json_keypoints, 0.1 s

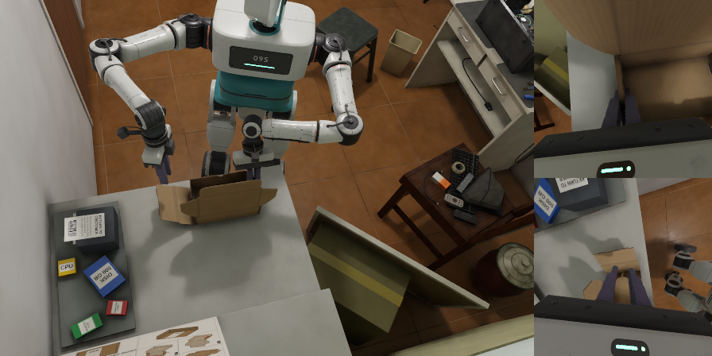R 534 -250 1009, 13 9 -99, -99 5 -12, 25. L 483 33 863, 45 14 -88, 30 -95 0, 9. Base. Camera 1146 -33 2144, -49 7 -87, -7 99 12
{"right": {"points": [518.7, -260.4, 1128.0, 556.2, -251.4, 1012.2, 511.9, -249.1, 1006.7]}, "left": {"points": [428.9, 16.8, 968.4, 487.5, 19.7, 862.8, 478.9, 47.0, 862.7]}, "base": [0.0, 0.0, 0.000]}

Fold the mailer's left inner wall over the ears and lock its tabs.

{"right": {"points": [517.2, -278.6, 1133.6, 553.3, -268.1, 1018.4, 521.3, -258.3, 1014.2]}, "left": {"points": [423.2, 27.7, 968.1, 479.2, 35.8, 861.8, 472.9, 54.8, 861.8]}}
